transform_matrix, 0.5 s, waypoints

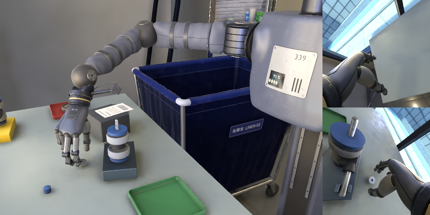R 609 -269 37, 0 0 -100, 68 73 -1, 59, tips 15 9 124, 24 83 125, 6 84 125, -10 40 66, -21 39 60. L 466 362 229, 0 0 -100, -100 0 0, 96, tips 15 12 123, 21 -106 124, 4 -106 125, -13 -107 122, -28 -104 102. Base. Camera 764 430 465, -48 -79 -39, -85 52 -1
right matrix: -0.731 0.683 -0.004 0.609 0.683 0.731 -0.004 -0.269 0.000 -0.006 -1.000 0.037; gripper: 0.059; thumb: 0.015 0.009 0.124; index: 0.024 0.083 0.125; middle: 0.006 0.084 0.125; ring: -0.010 0.040 0.066; little: -0.021 0.039 0.060
left matrix: 0.001 -1.000 -0.001 0.466 -1.000 -0.001 0.000 0.362 0.000 0.001 -1.000 0.229; gripper: 0.096; thumb: 0.015 0.012 0.123; index: 0.021 -0.106 0.124; middle: 0.004 -0.106 0.125; ring: -0.013 -0.107 0.122; little: -0.028 -0.104 0.102
base: 0.000 0.000 0.000

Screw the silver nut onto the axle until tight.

right matrix: -0.731 0.683 -0.004 0.609 0.683 0.731 -0.004 -0.269 0.000 -0.005 -1.000 0.015; gripper: 0.041; thumb: 0.015 0.019 0.124; index: 0.024 0.074 0.126; middle: 0.006 0.075 0.125; little: -0.021 0.039 0.059
left matrix: 0.001 -1.000 -0.001 0.466 -1.000 -0.001 0.001 0.363 -0.001 0.001 -1.000 0.229
